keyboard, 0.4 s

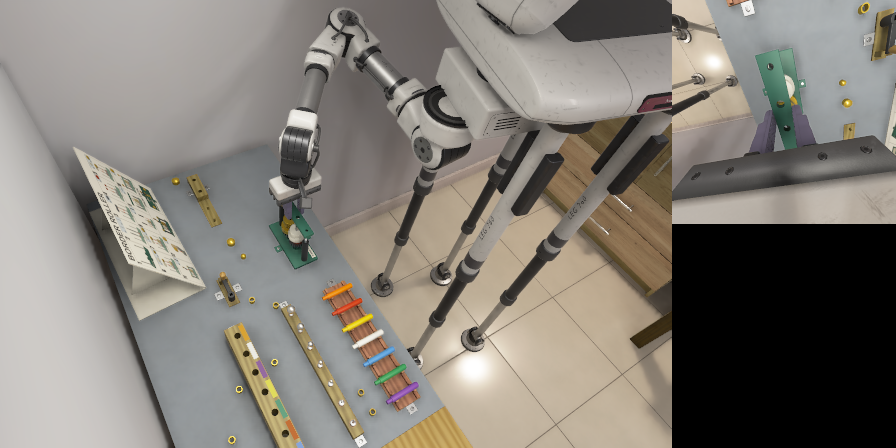R -14 914 698, 0 100 0, -86 0 -51, 24. Base. Camera 1056, 8 81 59, 100 -10 0

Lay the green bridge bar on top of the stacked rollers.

> f16 x23
